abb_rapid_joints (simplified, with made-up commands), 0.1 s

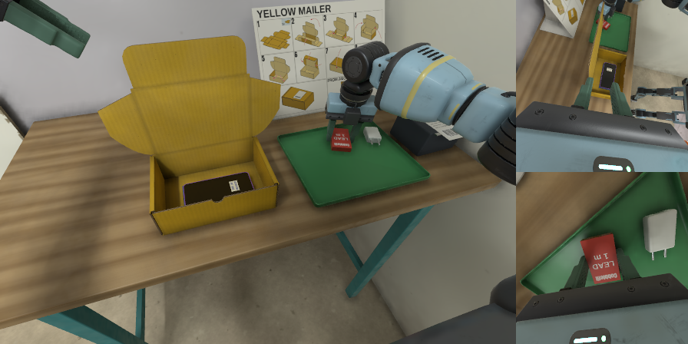R joints 112 41 -80 59 79 -87 41, 658 -396 837, 7 -3 -100, -41 -91 0, 49. L joints 126 24 -57 56 111 -95 -47, 630 110 1137, 0 -70 -71, -100 0 1, 32. Torso joints 353. Base. Head -17 46. Camera 209 -23 1255, 66 -20 -72, -29 -96 0
T_ROB_R: MoveAbsJ [112.0,41.3,-79.9,58.6,79.2,-86.7,41.2], v10, fine, tool0;
T_ROB_R: g_MoveTo 49.4;
T_ROB_L: MoveAbsJ [126.2,23.6,-56.7,56.4,111.0,-94.9,-47.5], v10, fine, tool0;
T_ROB_L: g_MoveTo 32.1;
Set_torso [353.2];
Set_base [0.0,0.0,0.0];
Set_head [-16.9,46.0];

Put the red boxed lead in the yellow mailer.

T_ROB_R: MoveAbsJ [113.2,41.7,-79.3,59.5,79.3,-88.4,41.6], v60, fine, tool0;
T_ROB_R: g_MoveTo 46.6;
T_ROB_L: MoveAbsJ [126.2,23.6,-56.6,56.5,111.0,-94.9,-47.4], v10, fine, tool0;
Set_base [0.0,0.1,0.0];
Set_head [-16.8,46.0];
